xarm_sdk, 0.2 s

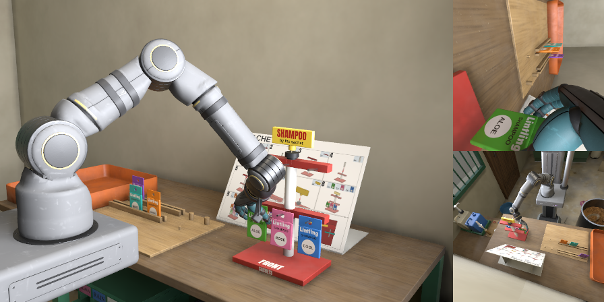R 519 -138 105, 64 -3 -77, 4 100 0, 53, tips 12 5 105, 18 71 105, 3 70 105. Base. Camera -361 -738 481, 77 61 -19, 62 -78 1
arm.set_servo_cartesian([518.9, -137.9, 104.9, -179.8, 39.5, 178.0])
arm.set_gripper_position(561)
arm.move_thumb(12.4, 4.9, 104.5)
arm.move_index(17.6, 71.3, 105.5)
arm.move_middle(3.1, 69.9, 104.8)
base.move(0.0, 0.0, 0.0)

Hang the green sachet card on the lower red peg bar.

arm.set_servo_cartesian([518.8, -137.9, 104.9, -179.8, 39.5, 178.0])
arm.set_gripper_position(566)
arm.move_thumb(12.4, 3.9, 104.5)
arm.move_index(17.6, 72.3, 105.5)
arm.move_middle(3.1, 70.9, 104.8)
base.move(0.0, -0.1, 0.0)
